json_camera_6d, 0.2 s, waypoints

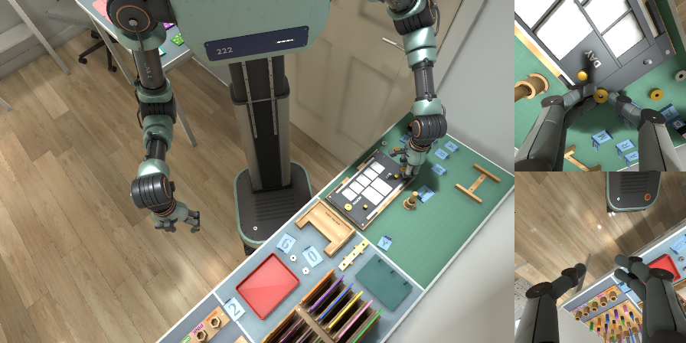R -212 158 934, 9 49 87, 99 -15 -2, 41, tips 0 -30 145, 12 28 147, -12 28 147. L 504 -9 1129, 9 49 87, -3 -87 49, 15, tips 0 19 146, 12 -13 147, -12 -13 146. Base. Camera 1069, -10 -49 -87
{"right": {"position": [-0.212, 0.158, 0.934], "rotation": [-0.119, -0.859, 0.497, 0.988, -0.150, -0.023], "gripper": 0.041, "thumb": [0.000, -0.030, 0.145], "index": [0.012, 0.028, 0.147], "middle": [-0.012, 0.028, 0.147]}, "left": {"position": [0.504, -0.009, 1.129], "rotation": [-0.995, 0.071, 0.066, -0.030, -0.870, 0.492], "gripper": 0.015, "thumb": [0.000, 0.019, 0.146], "index": [0.012, -0.013, 0.147], "middle": [-0.012, -0.013, 0.146]}, "base": [0.000, 0.000, 0.000]}

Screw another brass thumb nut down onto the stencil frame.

{"right": {"position": [-0.212, 0.158, 0.935], "rotation": [-0.119, -0.859, 0.498, 0.988, -0.151, -0.024], "gripper": 0.041, "thumb": [0.000, -0.029, 0.146], "index": [0.012, 0.029, 0.147], "middle": [-0.012, 0.029, 0.147]}, "left": {"position": [0.505, -0.011, 1.127], "rotation": [-0.878, 0.452, -0.159, -0.470, -0.746, 0.473], "gripper": 0.020, "thumb": [0.000, 0.021, 0.145], "index": [0.012, -0.015, 0.146], "middle": [-0.012, -0.015, 0.146]}, "base": [0.000, 0.000, 0.000]}
